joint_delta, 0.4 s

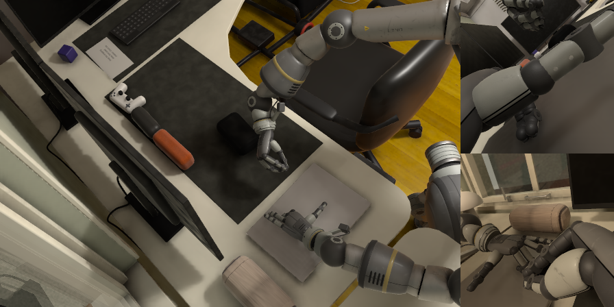R joints 111 25 -139 50 -155 -67 -67, 691 -104 110, -56 61 -56, 67 73 12, 0, tips 12 35 104, 18 42 106, 3 41 105, -10 42 102, -23 44 92. L joints 51 21 -38 79 77 -26 -53, 702 16 7, 33 -39 -86, -54 67 -51, 0, tips 104 -16 34, 15 -25 74, 3 -28 76, -14 -91 103, -35 -102 73. Torso joints 140. Camera 686 522 1252, 11 -52 -85, -98 8 -18

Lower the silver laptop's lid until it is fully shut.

R508500500503499500503501t500494502i500507502m500510503r499510503l497509502 L494500499490519501477501t500500500i502492510m503501503r500500500l500500500 T498
